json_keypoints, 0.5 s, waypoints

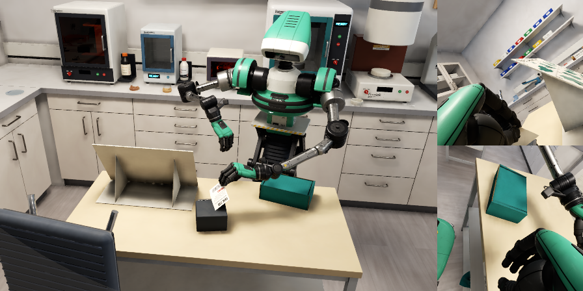R 361 -177 1013, -13 -11 -99, 33 93 -14, 14, tips 15 32 125, 21 61 126, 4 61 126, -13 62 122, -28 63 109. L 618 -86 990, 38 -67 -64, -32 56 -77, 0, tips 15 -39 124, 22 -51 125, 4 -51 124, -13 -49 122, -28 -49 109. Base. Camera 1871 378 1818, -83 -32 -45, -37 93 3
{"right": {"points": [376.8, -164.9, 1131.2, 355.3, -193.2, 1015.4, 366.3, -161.8, 1010.5], "thumb": [15.4, 32.5, 124.5], "index": [21.3, 61.1, 125.6], "middle": [4.2, 61.0, 125.6], "ring": [-12.6, 61.7, 121.9], "little": [-27.9, 63.2, 109.2]}, "left": {"points": [571.8, -5.7, 1066.7, 614.4, -80.3, 982.3, 620.7, -91.4, 997.6], "thumb": [15.0, -39.3, 123.7], "index": [21.6, -50.7, 125.4], "middle": [4.0, -50.9, 124.4], "ring": [-13.0, -49.1, 121.8], "little": [-27.7, -49.4, 109.2]}, "base": [0.0, 0.0, 0.000]}

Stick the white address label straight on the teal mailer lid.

{"right": {"points": [376.8, -164.9, 1131.5, 355.4, -193.1, 1015.6, 366.4, -162.0, 1010.8], "thumb": [15.4, 32.6, 124.5], "index": [20.9, 60.2, 125.0], "middle": [4.2, 60.5, 125.1], "ring": [-12.6, 61.6, 122.0]}, "left": {"points": [530.5, 55.7, 1075.8, 568.5, -26.7, 996.6, 572.4, -37.9, 1012.7], "thumb": [16.0, -49.5, 120.1], "index": [20.8, -43.3, 122.4], "middle": [4.1, -50.8, 123.4], "ring": [-12.4, -48.1, 121.4], "little": [-27.7, -49.6, 109.1]}, "base": [0.0, -0.2, 0.000]}
